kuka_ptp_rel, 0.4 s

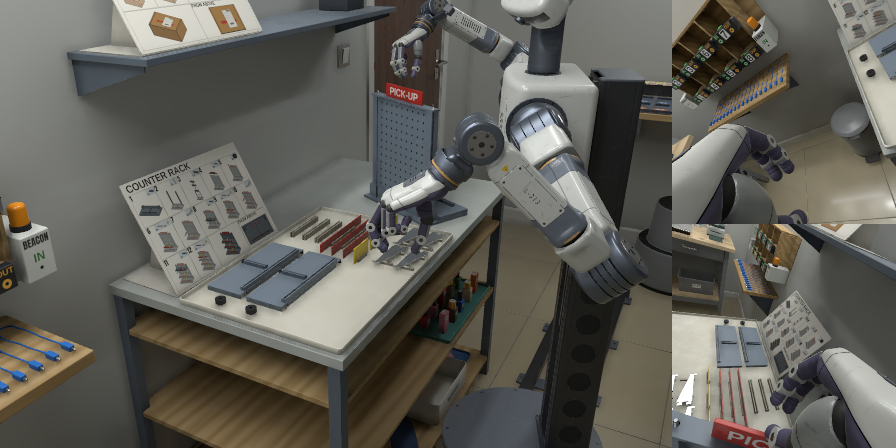R joints 76 97 -44 110 131 -79 -9, 380 -363 435, -7 33 -94, 81 57 14, 17, tips 15 31 125, 24 63 125, 6 63 126, -10 40 66, -22 39 59. L joints -35 59 79 118 80 -94 -5, 324 561 322, 6 7 -100, -100 -2 -6, 37, tips 15 -21 124, 23 -73 125, 6 -74 125, -10 -40 66, -21 -39 60. Torso joints 720. Base. Camera 252 1544 791, 17 -90 -40, -98 -17 -2

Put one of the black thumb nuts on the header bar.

R: PTP_REL {A1 3.49, A2 5.07, A3 -3.41, A4 3.33, A5 -0.72, A6 3.32, A7 4.00}
R: GRIP(16.6)
L: PTP_REL {A1 -1.55, A2 -10.38, A3 -3.22, A4 2.49, A5 -6.52, A6 7.41, A7 -4.53}
L: GRIP(39.9)
L: SET_thumb({thumb_x -0.2, thumb_y 10.5, thumb_z 1.5})
L: SET_index({index_x 0.2, index_y -5.0, index_z 1.0})
L: SET_middle({middle_x 0.0, middle_y -3.6, middle_z 1.0})
L: SET_ring({ring_x 1.0, ring_y 0.3, ring_z 1.7})
L: SET_little({little_x -1.0, little_y 0.1, little_z 1.5})
SET_torso({t1 1.2})
